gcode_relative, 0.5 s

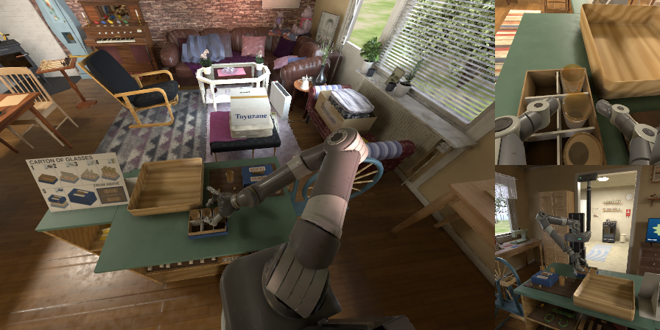R 482 198 84, 26 75 -60, 95 -31 2, 55, tips 0 -40 175, 30 121 160, 0 38 178, -30 122 159. Base. Camera 31 132 914, 63 -19 -75, -29 -96 0

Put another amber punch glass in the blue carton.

G91 G1 X0.8 Y0.1 Z9.6 A0.0 B0.0 C0.0 S56.0
M100 (index) 0.0 1.1 -0.6
M100 (ring) 0.0 1.6 -1.2
